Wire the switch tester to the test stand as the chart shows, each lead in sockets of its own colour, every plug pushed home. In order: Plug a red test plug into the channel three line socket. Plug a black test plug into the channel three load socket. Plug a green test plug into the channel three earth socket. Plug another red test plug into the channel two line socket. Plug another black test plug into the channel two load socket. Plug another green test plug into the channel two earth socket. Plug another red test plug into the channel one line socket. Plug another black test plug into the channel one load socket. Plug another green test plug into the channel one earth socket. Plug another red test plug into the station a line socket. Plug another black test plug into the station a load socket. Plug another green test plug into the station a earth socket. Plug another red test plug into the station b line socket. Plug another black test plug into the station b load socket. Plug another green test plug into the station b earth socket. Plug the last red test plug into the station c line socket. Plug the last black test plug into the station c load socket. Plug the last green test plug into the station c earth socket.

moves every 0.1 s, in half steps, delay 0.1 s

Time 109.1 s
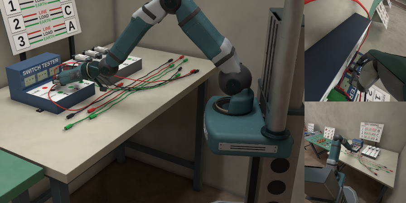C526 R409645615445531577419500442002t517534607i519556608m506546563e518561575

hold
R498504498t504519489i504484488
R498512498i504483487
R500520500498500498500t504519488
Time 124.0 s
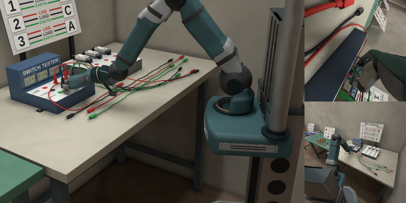C526 R418648609444532576419499441001t515534606i519556607m506545563e521558573

hold
hold
R500508500t504514493i503487492
R500500500t501505498i501495498
R500498502t500499500i500501500
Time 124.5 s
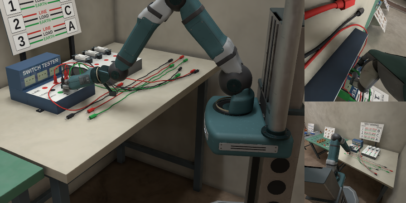C526 R418649609444533576419500441001t515535606i519556608m506545563e522558573

R500498502t500496501i500503499
R502498498t500494501i500505499
R505494493t500487500i498515499m500499505
R513488481500498500500t501491500i498512500m500498507
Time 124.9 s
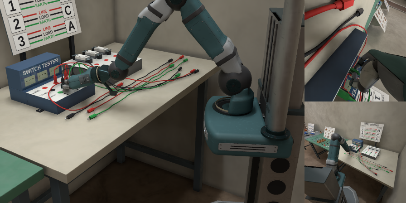C526 R418648608444533576420500441008t515530607i518560607m506545563e523557573

R523482471498496500500t502495500m500499509
R530472464487498498500t502500500
R533466461475502497500m500501504
R532472467466506494500
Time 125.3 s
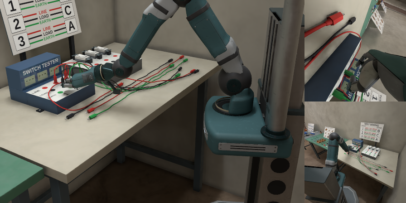C526 R424643601443539573420496440019t516523607i517571607m506543572e532551569

R526484475464510493500
R520492480464512493500m500500501
R517494482464512493500
R517496484466514492500
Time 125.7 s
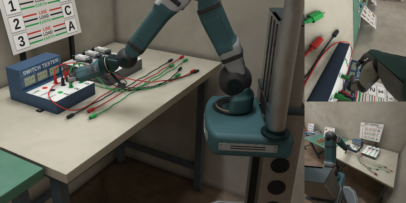C526 R430641596450560563416485448019t517523606i517571607m506544574e540547567

R516498487466514492500
R516500487466516492500
R514500487468516494500
R514502487468516494500
